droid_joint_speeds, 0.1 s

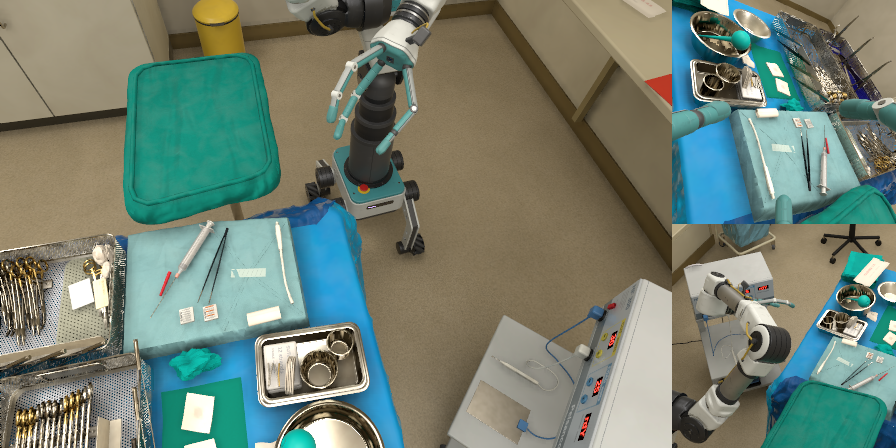R joints -14 146 51 116 -97 99 8, 539 -296 309, 58 -66 -49, -69 -71 14, 104, tips 0 -57 200, 51 29 200, -51 29 200. Torso joints 257. Camera 1046 -493 859, -51 18 -84, 30 95 2

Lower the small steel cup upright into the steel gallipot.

[-0.42, -0.10, 0.06, -0.36, -0.18, -0.22, -0.49, 0.52, 0.000, 0.042, 0.000, -0.032, -0.023, 0.000, 0.032, -0.022, 0.000, 0.008]
